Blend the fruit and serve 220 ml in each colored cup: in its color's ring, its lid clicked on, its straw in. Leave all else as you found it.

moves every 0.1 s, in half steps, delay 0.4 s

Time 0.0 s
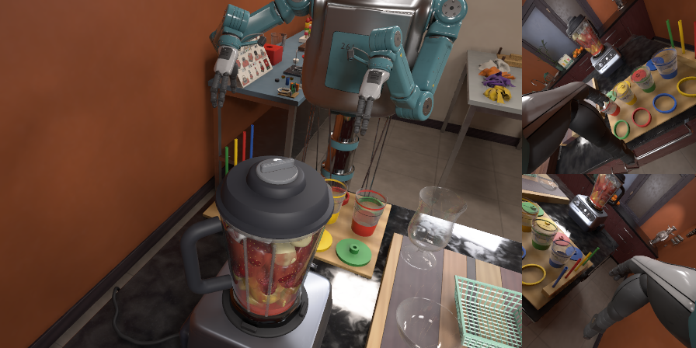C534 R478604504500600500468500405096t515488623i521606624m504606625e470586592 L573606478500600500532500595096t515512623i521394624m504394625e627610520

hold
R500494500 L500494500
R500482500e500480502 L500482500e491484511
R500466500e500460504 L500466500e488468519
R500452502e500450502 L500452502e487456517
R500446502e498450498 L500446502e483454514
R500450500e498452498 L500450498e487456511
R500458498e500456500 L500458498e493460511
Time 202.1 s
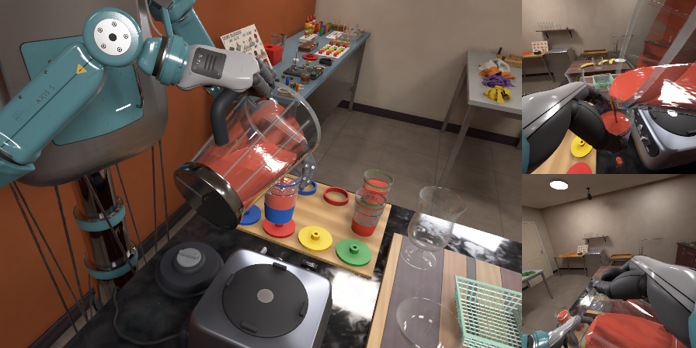C534 R501554386553561559582480446000t545553617i521540567m505540565e401571344 L513604400487579440402500522067t515493625i521412625m504412626e473592500

R482510480511500491500e459524494
R482512480511500491500e457526496 Lt501480498i500513500m500506499
R484510483507500493500e463520495
R489506489506500495500e472514497
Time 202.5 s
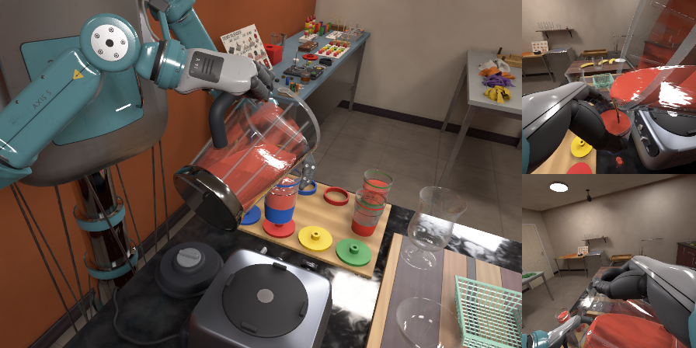C534 R500554384554559560582480446000t545553617i521540567m505540565e399573344 L513604400487579440402500522067t515493625i521412625m504412626e473592500

R491502493502500498500e482506496
R494500497498500500500e489500493
R496498498496500500500e495498492
Re499496494
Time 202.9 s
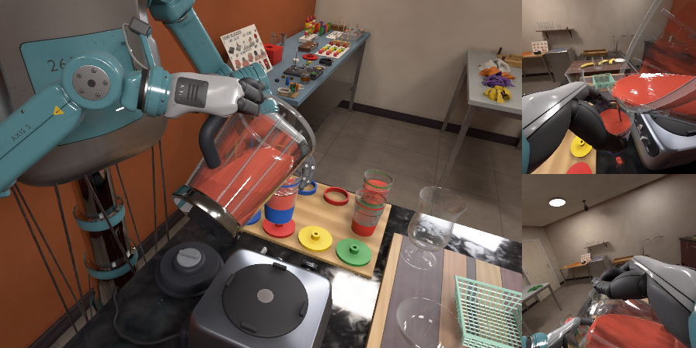C534 R497557380559546566580479443000t545553617i521540566m505540565e389580344 L513604400487579440402500522066t514493624i521412625m503412625e473592500

R500494500496500502500e499496494
Re501494494
hold
hold
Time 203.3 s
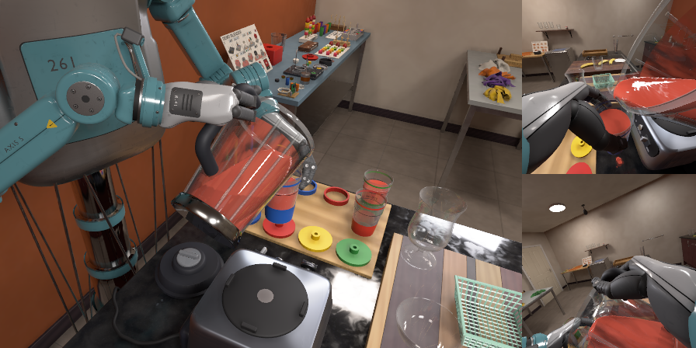C534 R496558379560543567579479443000t545553617i521540566m505540565e387581344 L513604400487579440402500522066t514493624i521412625m503412625e473592500

hold
hold
hold
hold
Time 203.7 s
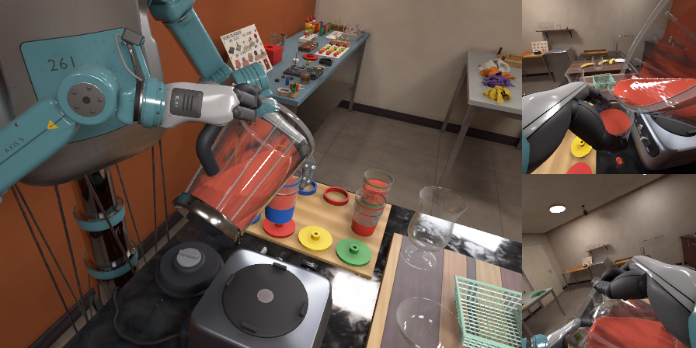C534 R497558379560542568579479443000t545553617i521540566m505540565e387580344 L513604400487579440402500522066t514493624i521412625m503412625e473592500

hold
hold
hold
hold
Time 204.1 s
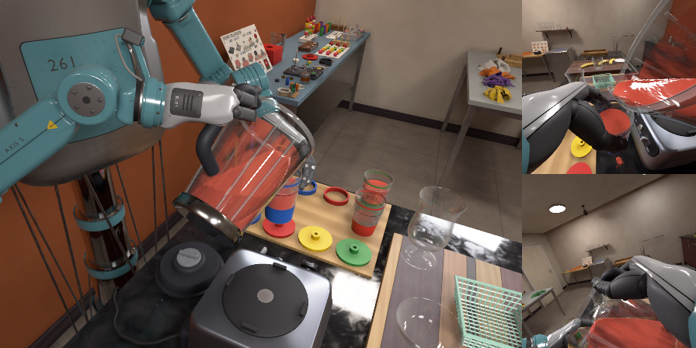C534 R497558379560542568579479443000t545553617i521540566m505540565e387580344 L513604400487579440402500522066t514493624i521412625m503412625e473592500

hold
hold
hold
L516498525
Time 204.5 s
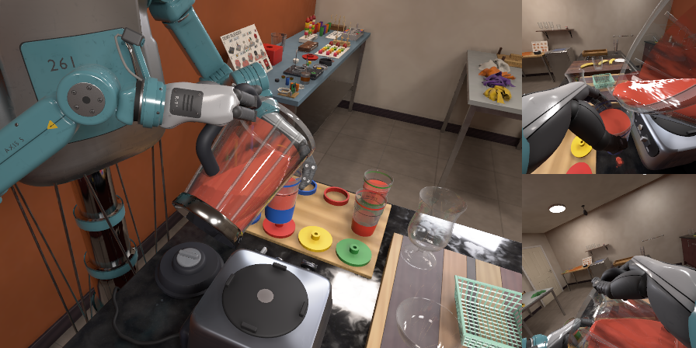C534 R497558379560542568579479443000t545553617i521540566m505540565e387580344 L513604400487579440402500522066t514493624i521412625m503412625e473592500

L533500549500502500500
L540504567500506500500
L539508573500512500500
L535514577500518500500
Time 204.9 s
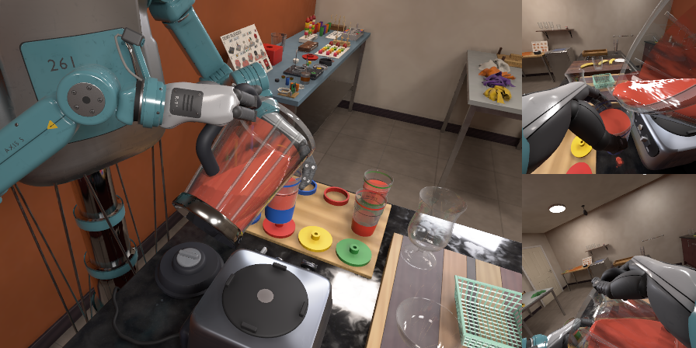C534 R497558379560542568579479443000t545553617i521540566m505540565e387580344 L513604400487579440402500522066t514493624i521412625m503412625e473592500

R496496500 L531518578500524500500
L527518578500526500500
L525520580500526500500
L525520580500526500500
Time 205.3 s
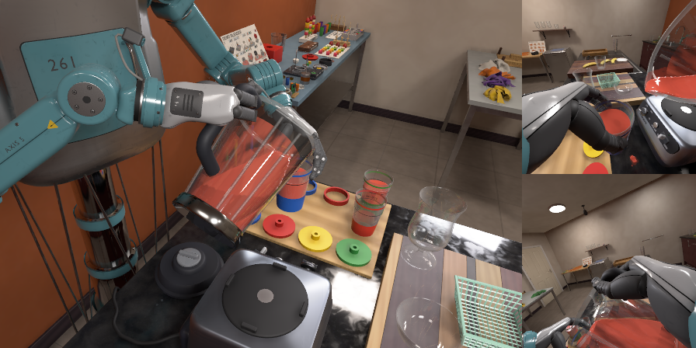C534 R497558379560543568579479443000t545553617i521540566m505540565e387580344 L521605412484579441404500527066t514493624i521412625m503412625e476586513

L525520578500526500500
L527520578500526500500
L527520578500526500500
L525518576500526500500
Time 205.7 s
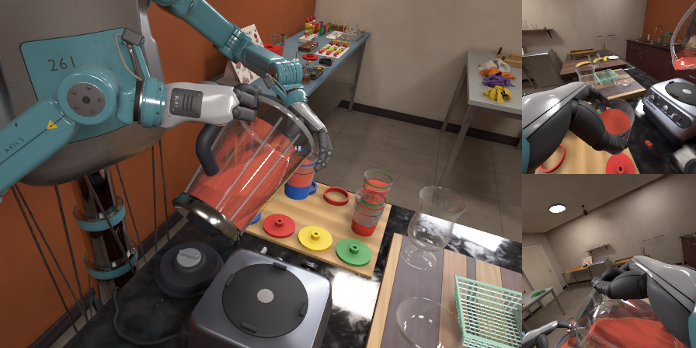C534 R497558379560543568579479443000t545553617i521540566m505540565e387580344 L527610429473579445410500544066t514493624i521412625m503412625e481569530

L523518576500528500500
L523520576500528500500
L523522574500528500500
L522528570500526500500
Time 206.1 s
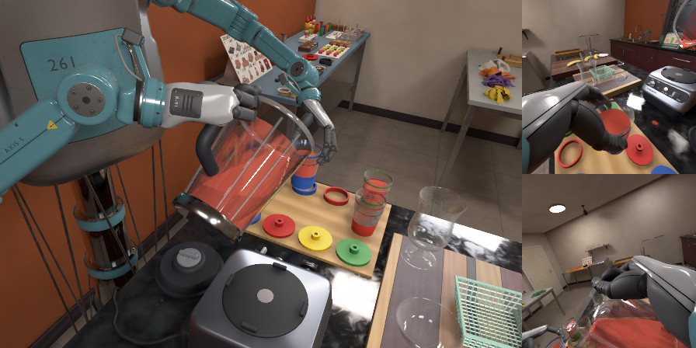C534 R497558379560543568579479443000t545553617i521540566m505540565e387580344 L533615447463579452420500561066t514493624i521412625m503412625e484558535

L520536563500522500500
L512542541500514500500
L504542518502508500500
L500526504
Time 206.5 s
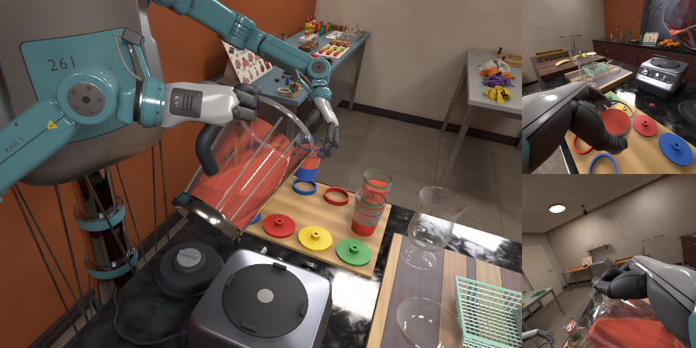C534 R496558379560543568579479443000t545553617i521540566m505540565e387580344 L538620463454579460434500575066t514493624i521412625m503412625e484564532

hold
L498500502
hold
hold
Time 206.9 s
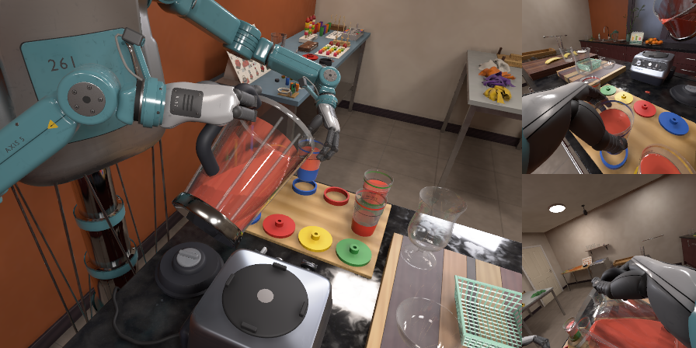C534 R497558380560543568579479443000t545553617i521540566m505540565e387580344 L540629473449579465443500582066t514493624i521412625m503412625e488568524

hold
L498520502
L494542503
L494546501
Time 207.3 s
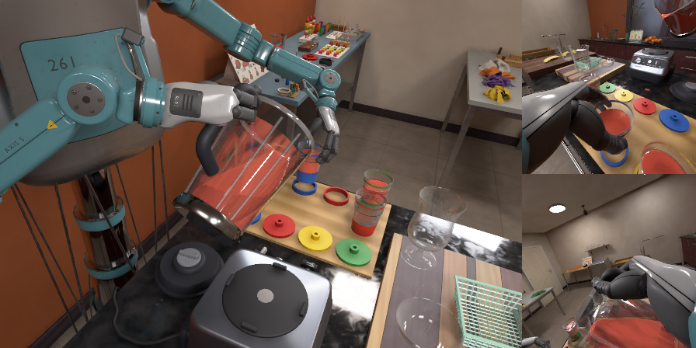C534 R497558379560543568579479443000t545553617i521540566m505540565e387580344 L540630473449579466444500583066t514493624i521412625m503412625e488569523

L498536500
L498522502
Lt501479498i499513499m501507499
hold
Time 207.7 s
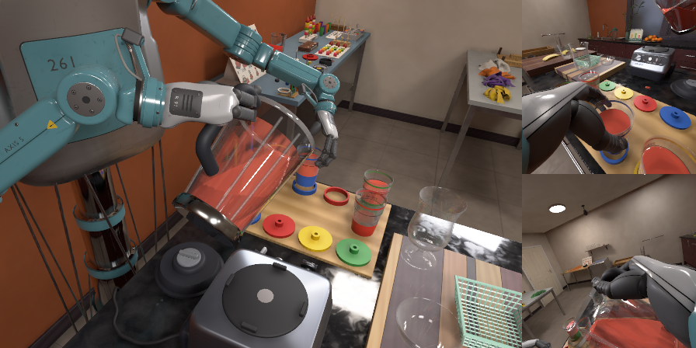C534 R496558379560543568579479443000t545553617i521540566m505540565e387580344 L540634473449579466444500583066t514493624i521412625m503412625e488571520

hold
L494500499
L496492498
L498486498502500498500
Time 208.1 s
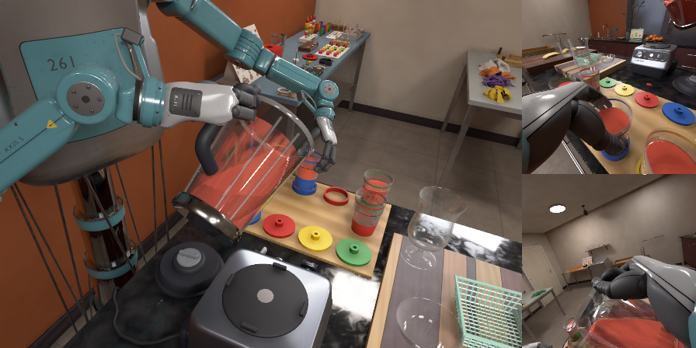C534 R496558380560543568579479443000t545553617i521540566m505540565e387580344 L540638474450579465443500582065t515493624i521414625m504413625e489572517

L500484500504500496500
L500486502505500493500
L498490502506500495500
hold
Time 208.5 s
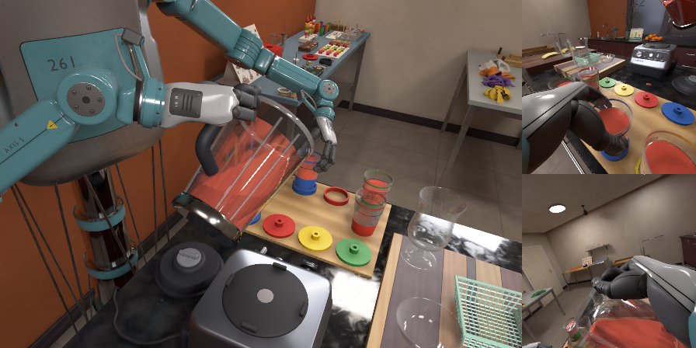C534 R497558379560543568579479443000t545553617i521540566m505540565e387581344 L540638473449579466444500583065t515493624i521414625m504413625e488572519

L500496500500500498500
hold
hold
hold
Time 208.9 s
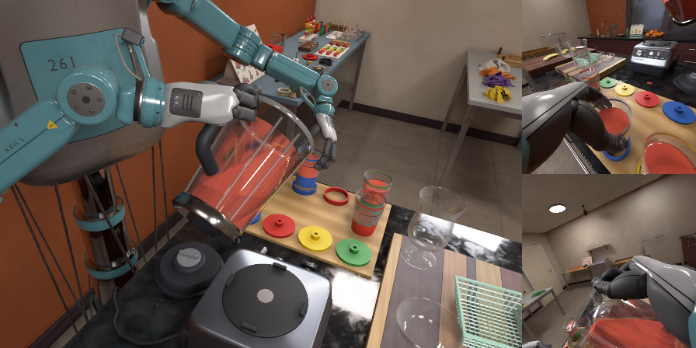C534 R496558379560543568579479443000t545553617i521540566m505540565e387580344 L540636473452582469444499583065t515493624i521414625m504413625e487571522

L498502498504500496500
L496504496507500493500
L496508498
L498510500
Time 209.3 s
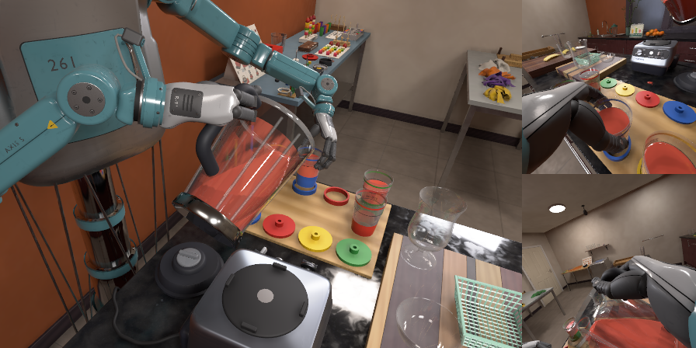C534 R497558379560543568579479443000t545553617i521540566m505540565e387580344 L540636473453582469444499583065t515493624i521414625m504413625e487571522

L500514500
L500514500
L498510500
L498506502
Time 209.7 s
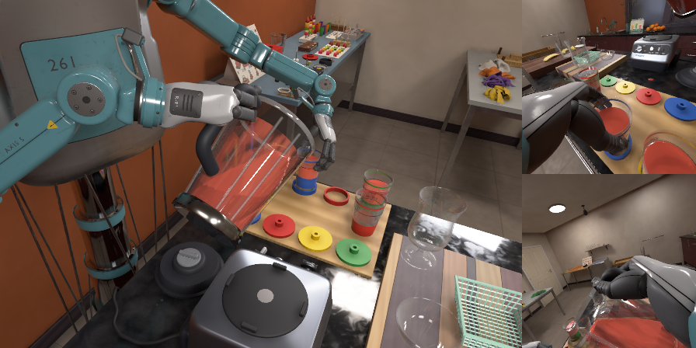C534 R496558379560543568579479443000t545553617i521540566m505540565e387580344 L540637473455585472444498583065t515493624i521414625m504413625e486570523

hold
hold
hold
L500500502t501481499i500511500m500506500
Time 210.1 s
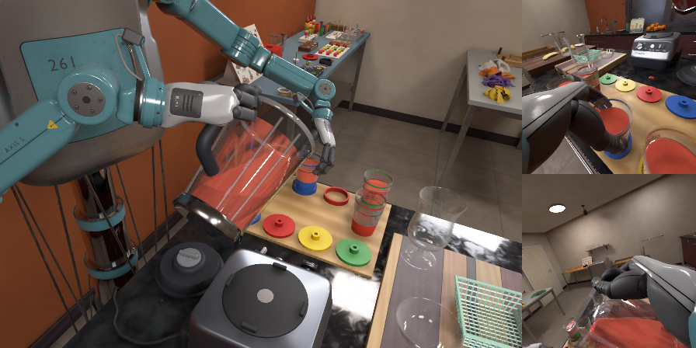C534 R497558379560543568579479443000t545553617i521540566m505540565e387580344 L540640473455585471443498582065t515493624i521414625m504413625e486572521

Lt501492501i500503501m500500501
Lt500505501i500494501m500493501
Lt500510500i500491500m500492500
Lt500511499i500491499m500492499
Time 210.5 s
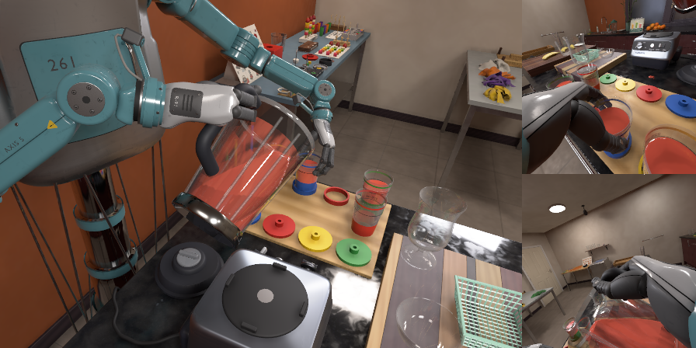C534 R497558379560543568579479443000t545553617i521540566m505540565e387580344 L540641473455585471444498583065t515493624i521414625m504413625e486572521

Lt500507499
L498500500t500502500i500499500m500499500
hold
hold
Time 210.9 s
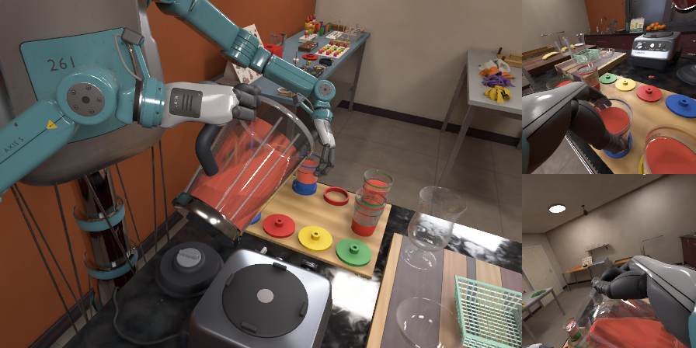C534 R496558379560543568579479443000t545553617i521540566m505540565e387580344 L540641473455585471444498583074t515497625i521408626m504407626e486572521

hold
L498462500t500503500i500497500m500497500
L500424502t500504500i500496500m500496500e496456551
Re499496494 L500400502
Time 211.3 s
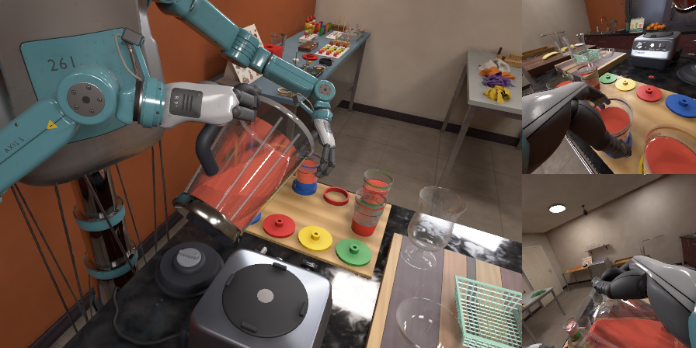C534 R496558379560543568579479443000t545553617i521540566m505540565e387580344 L540641473455585471444498583085t515503624i522403625m504403625e486572521

L498392500
L498386500
L504392496498498500500
L522422472498488500500
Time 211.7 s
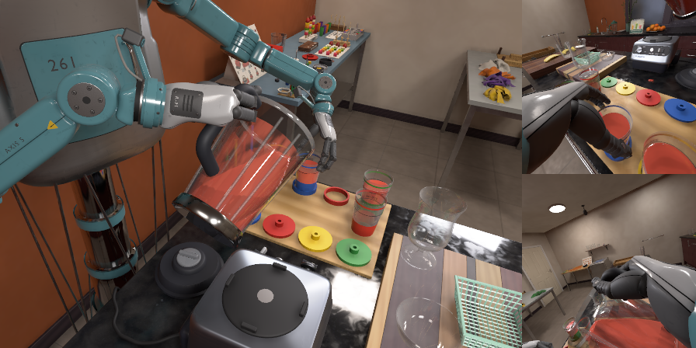C534 R497558379560543568579479443000t545553617i521540566m505540565e387581344 L540633473456585472443498582089t515505624i522401625m504401625e486568526

L541454444496478502500
L556480427494470505500
L565494418492464503500
L567500414494464503500
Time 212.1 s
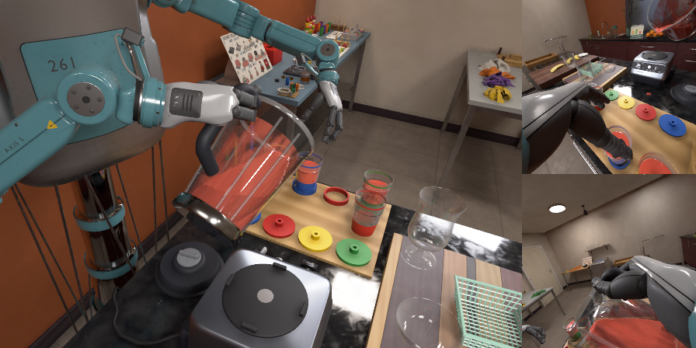C534 R496558379560543568579479443000t545553617i521540566m505540565e387581344 L541607472456585471442498581092t515507624i522400625m504400625e487553536

L565502414494464503500
L565502414494464501500
L565504414494464501500
L559516420494466501500
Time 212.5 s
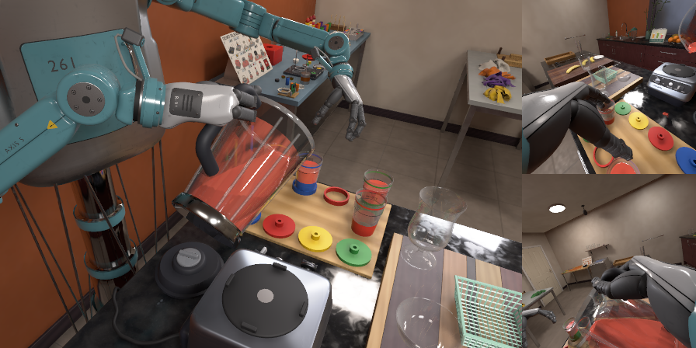C534 R497558379560543568579479443000t545553617i521540566m505540565e387581344 L552603458461583460427499569092t515507624i522400625m504400625e492555529

L548536433496472500500
L529570461498482500500
L509596487
L498598500
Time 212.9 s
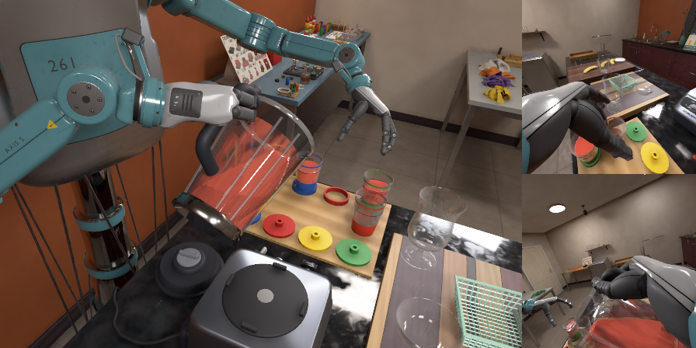C534 R496558379560543568579479443000t545553617i521540566m505540565e387581344 L566603439471580448412500548092t515507624i522400625m504400625e499562515

L498580502
L498546502
hold
hold
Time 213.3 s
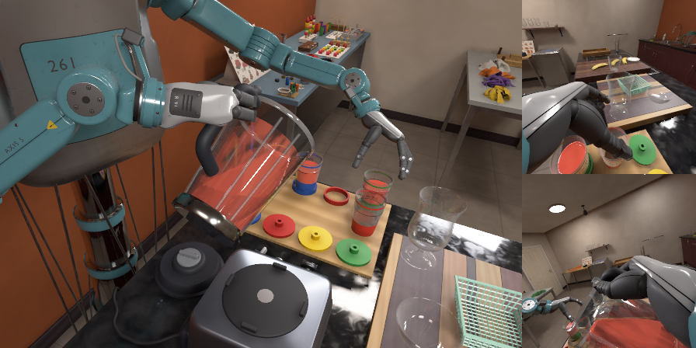C534 R496558379560543568579479443000t545553617i521540566m505540565e387581344 L574616429478579442406500535092t515507624i522400625m504400625e500569502

hold
hold
hold
L502524504
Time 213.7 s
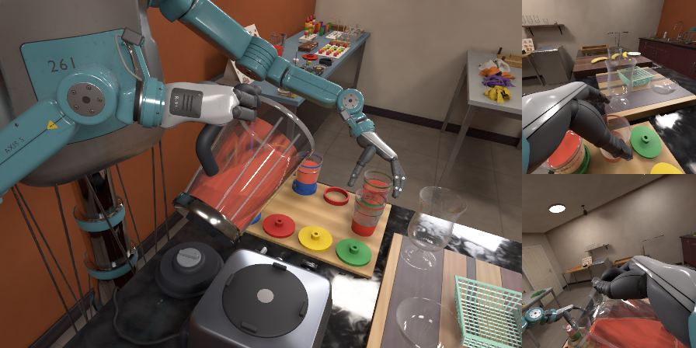C534 R497558379560543568579479443000t545553617i521540566m505540565e387581344 L573627429478579442406500535092t515507624i522400625m504400625e498573496

L503548506
L500556504
L500550502
L500532500
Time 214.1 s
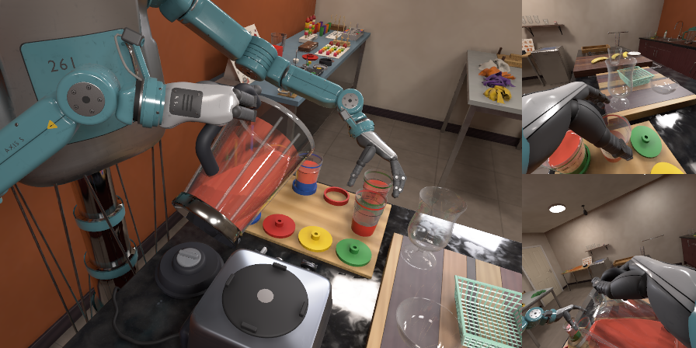C534 R496558379560543568579479443000t545553617i521540566m505540565e387581344 L573627429479579443406500535092t515507624i522400625m504400625e498573497

hold
hold
hold
Lt500495500i500505500m500506500
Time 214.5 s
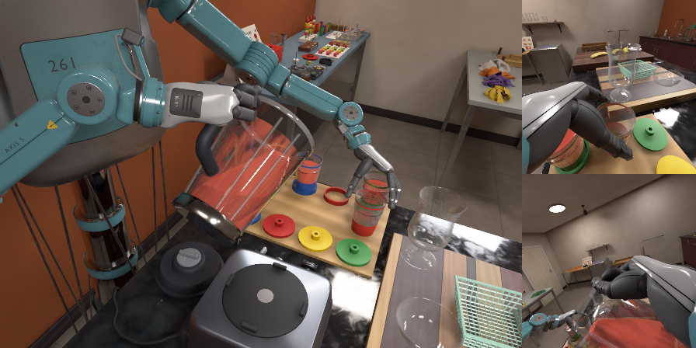C534 R497558379560543568579479443000t545553617i521540566m505540565e387581344 L574638430478579442406500535092t515507624i522400625m504400625e499574487

Lt500489500i500511500m500512500
Lt500489500i500511500m500512500
Lt500490500i500511500m500512500
Lt500491500i500504500m500505500
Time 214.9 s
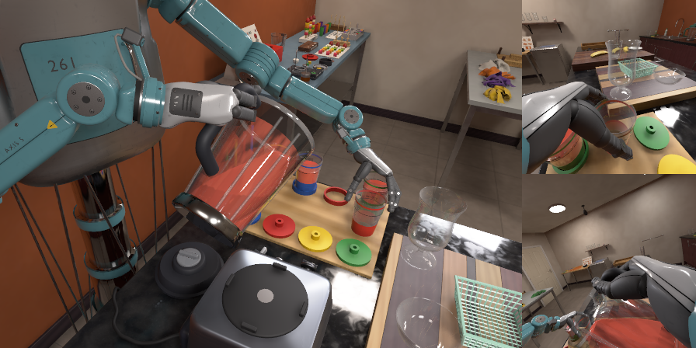C534 R496558379560543568579479443000t545553617i521540566m505540565e387581344 L574639430478579443406500535092t515507624i522400625m504400625e499574486

Lt500501500i500499500m501500500
L498498500t500493500i499503500m500501500
Lt501486500i499509500m500504500
Lt501480499i499513500m500507499
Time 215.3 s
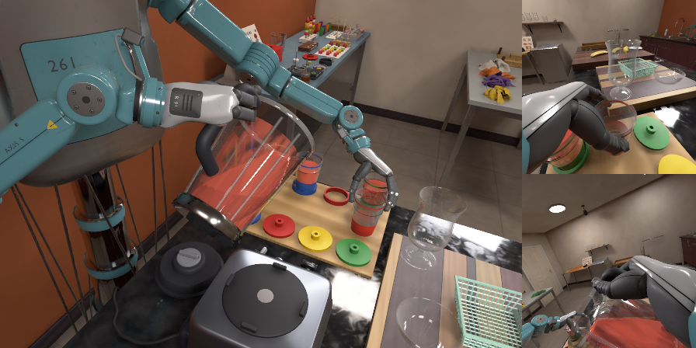C534 R496558379560543568579479443000t545553617i521540566m505540565e387581344 L574639430478579443406500535069t515496625i522411626m504414625e499574486

hold
Lt501481499i500514500m500508499
hold
hold
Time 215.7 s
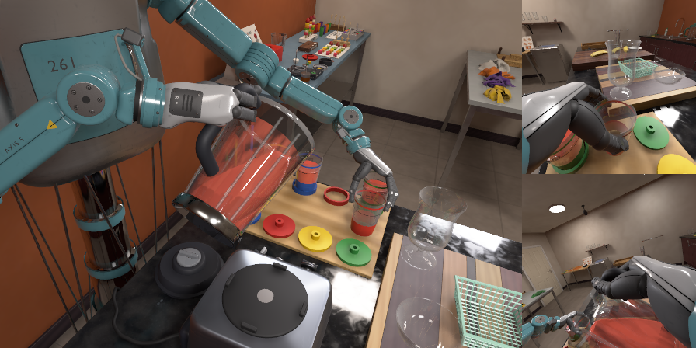C534 R496558379560543568579479443000t545553617i521540566m505540565e387581344 L574639430478579443406500535068t515495625i521411625m504413625e499574486

L498466500
L494430499e496492573
L475414492500498500500e494482591
L454418480e492476587
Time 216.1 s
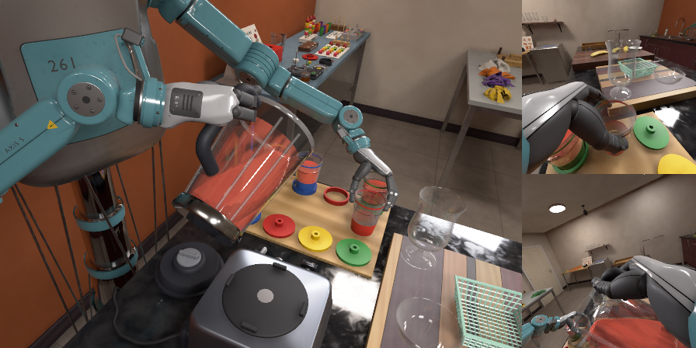C534 R497558379560543568579479443000t545553617i521540566m505540565e387581344 L574639430478579443406500535067t515494624i521412626m504414625e499574486

L431434466498496500500
L414450457
L405462452498496502500
L407468452498494502500
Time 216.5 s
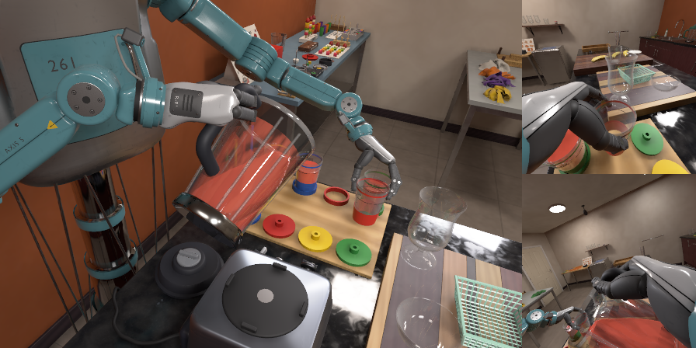C534 R497558379560543568579479443000t545553617i521540566m505540565e387581344 L572628429479580443406500534067t515494624i521412626m504414625e498573499

L408470454498494502500
L408472456498494500500
L408472456498494500500
L408470454498494500500
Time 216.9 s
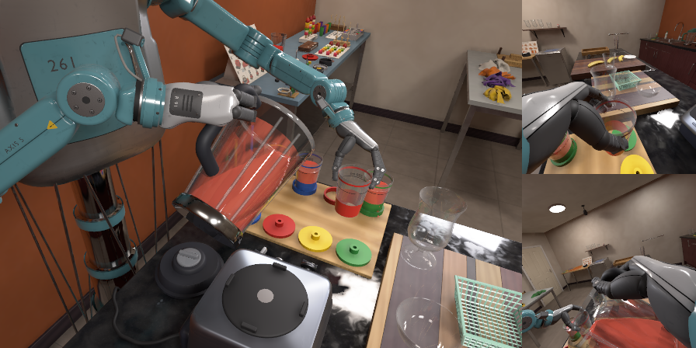C534 R496558379560543568579479443000t545553617i521540566m505540565e387581344 L555617421481580443405500532067t515494624i521412626m504414625e495570512

L410470454500494500500
L412472458500494500500
L423476465
L439482471500498500500
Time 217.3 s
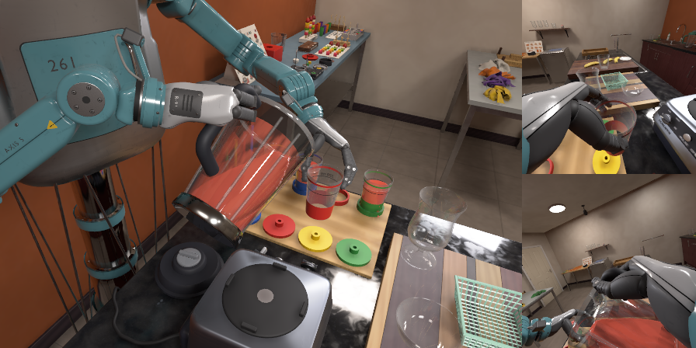C534 R496558379560543568579479443000t545553617i521540566m505540565e387581344 L536611411484579441404500527067t515494624i521412626m504414625e489576513

L467490485
L490496495
L500500500500500502500
hold
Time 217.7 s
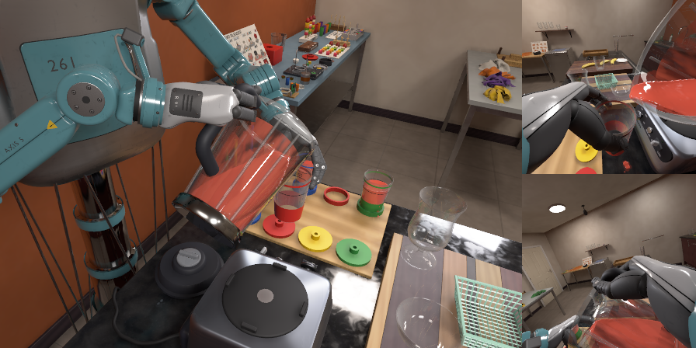C534 R496558379560543568579479443000t545553617i521540566m505540565e387581344 L517605402487579440403501523067t515494624i521412626m504414625e482585506

hold
hold
R498494500494500505500
R500492502492500505500
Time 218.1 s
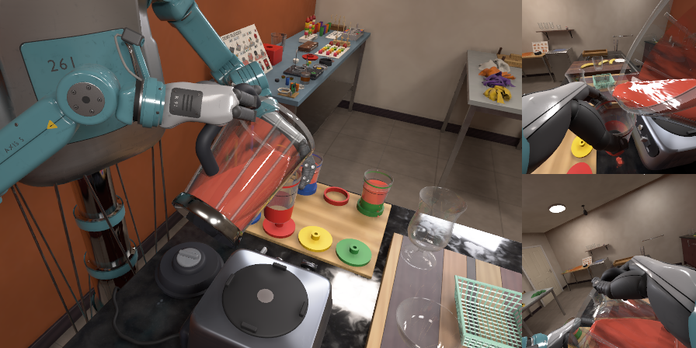C534 R497558379560543568579479443000t545553617i521540566m505540565e387581344 L513604400487579440402500522067t515494624i521412626m504414625e481587503

R501490506491500507500
R503488508489500509500
R505484510487500511500
R507482513485500511500
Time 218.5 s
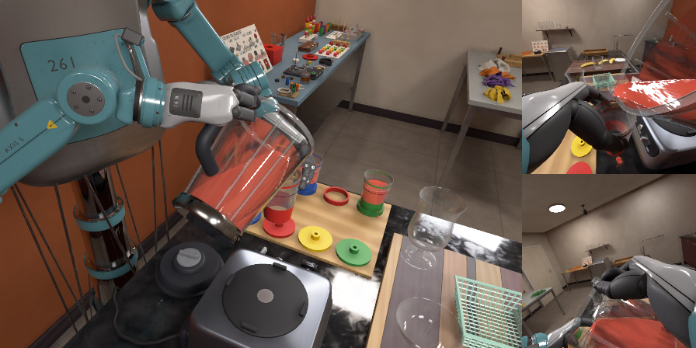C534 R496558379560543567579479443000t545553617i521540566m505540565e387580344 L513604400486579440402500522067t515494624i521412626m504414625e481587503

R509482513483500512500e531472491
R509484515481500514500e536470493
R507484515481500514500e536468493
R507484513483500514500e532470493
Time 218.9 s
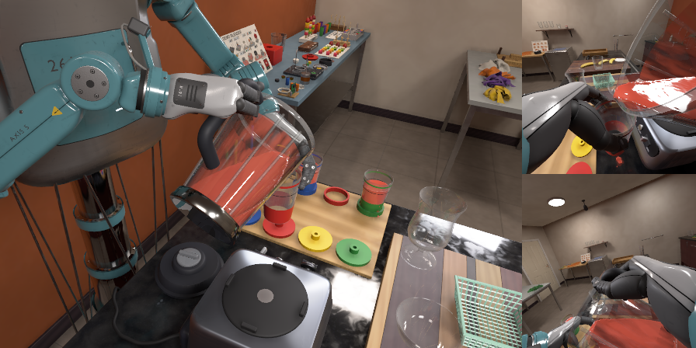C534 R497557381558549565580480444000t545553617i521540566m505540565e391578343 L513604400487579440402500522067t515494624i521412626m504414625e481587503

R507484511485500511500e530472495
R507486511485500511500e526474496
R505488510487500509500e520478496
R503492506e512484495
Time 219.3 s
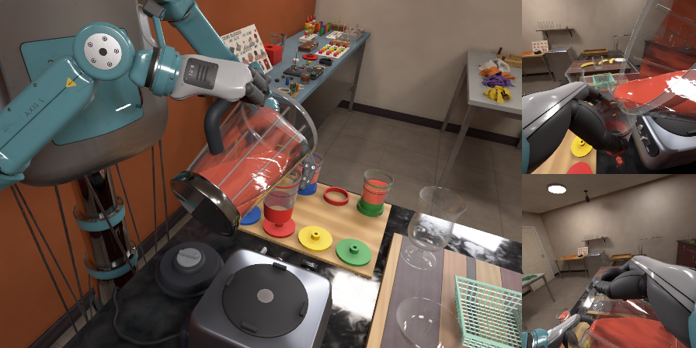C534 R500555384553560560582481446000t545553617i521540566m505540565e399572343 L513604400487579440402500522067t515494624i521412626m504414625e481587503

Re505490493
R498494500
hold
L498498502
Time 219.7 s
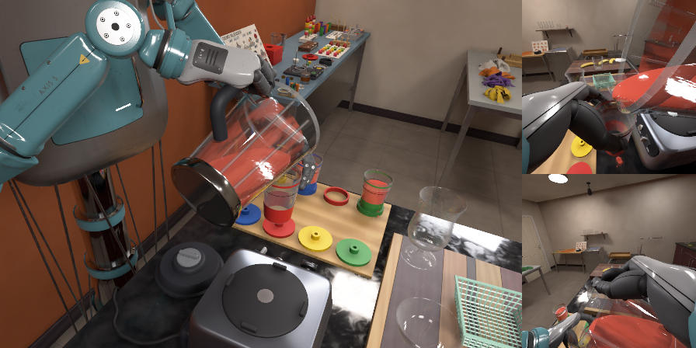C534 R501553386551565556583482447000t545553617i521540567m505540565e403569344 L514604400487579440402500522067t515494624i521412626m504414625e481587503

hold
R498494500492500505500
R500492502
R500492504492498505500
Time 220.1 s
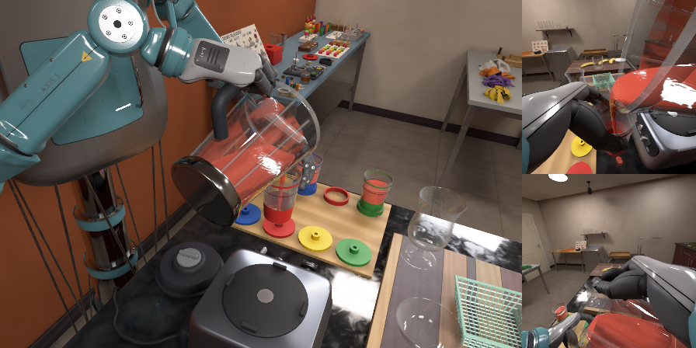C534 R501553386551566556583482447000t545554617i521540567m505540565e403569344 L513604400486579440402500522067t515494624i521412626m504414625e481587503

R500494504490500505500
R500494502491500507500
R500492502
R500492502492500505500
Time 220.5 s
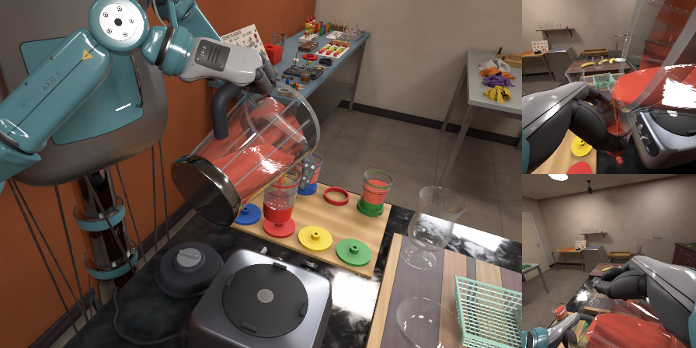C534 R502553387550566556583482447000t545554617i521540567m505540565e404568344 L513604400487579440402500522067t515494624i521412626m504414625e481587503

hold
hold
hold
R498494502
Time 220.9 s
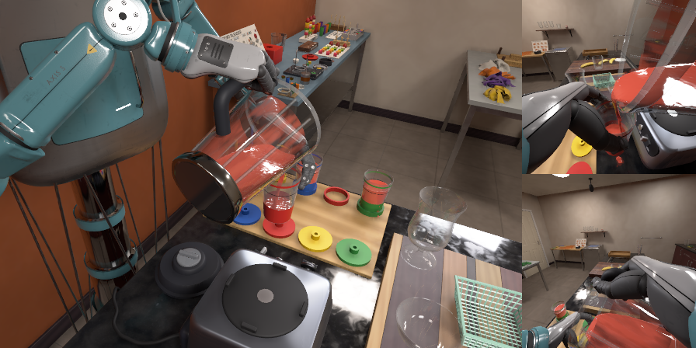C534 R502553387549568555583482448000t545554617i521540567m505540565e405567344 L513604400486579440402500522067t515494624i521412626m504414625e481587503

R498494502492500505500
R500494504
R500494504493500507500
R500492504493500507500
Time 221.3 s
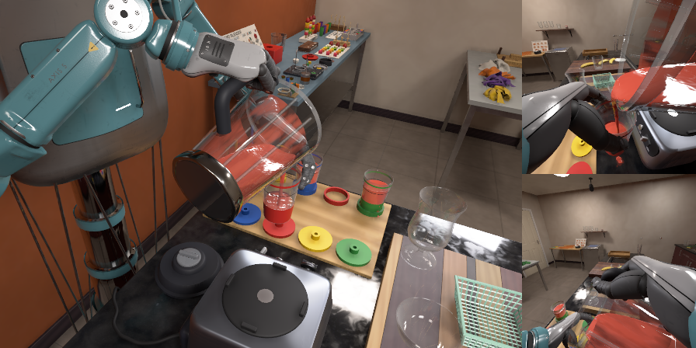C534 R502553387549569554583482448000t545554617i521540567m505540565e406566344 L513604400486579440402500522067t515494624i521412626m504414625e481587503

R500492504490500505500
hold
hold
hold
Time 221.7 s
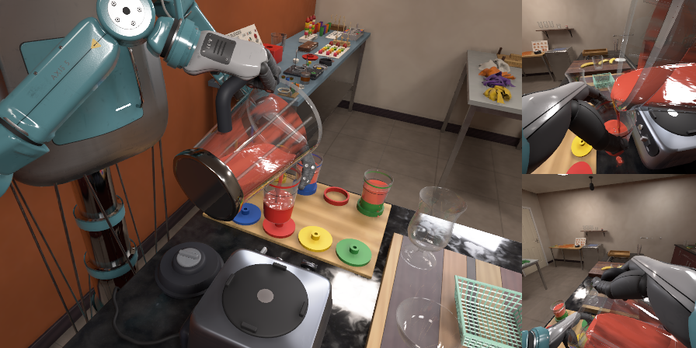C534 R503553388548570553583483448000t545554617i521540567m505540565e407566344 L513604400486579440402500522067t515494624i521412626m504414625e481587503

hold
hold
hold
R498494500492500505500
